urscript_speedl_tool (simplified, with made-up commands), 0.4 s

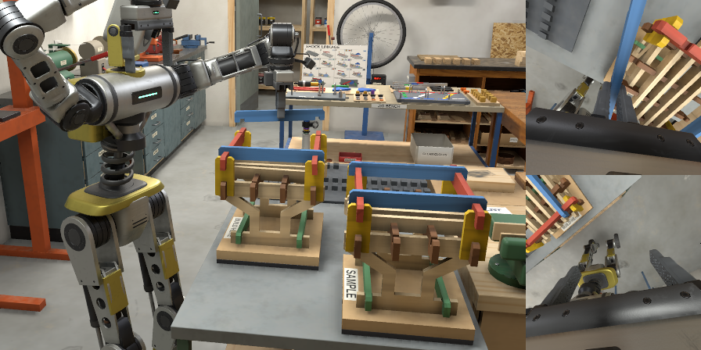R -241 170 1232, 0 100 0, -50 0 -87, 110. L 50 342 1531, 0 100 0, 16 0 -99, 11. Base. Camera 661, 0 32 95, 100 -1 0

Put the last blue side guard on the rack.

right: speedl(in_tool([0.000, 0.000, 0.000, 0.00, 0.00, 0.00]), a=5)
right: rq_move(0)
left: speedl(in_tool([-0.028, 0.140, 0.012, 0.01, 0.01, 0.61]), a=5)
left: rq_move(255)
set_base([0.000, 0.000, 0.000])
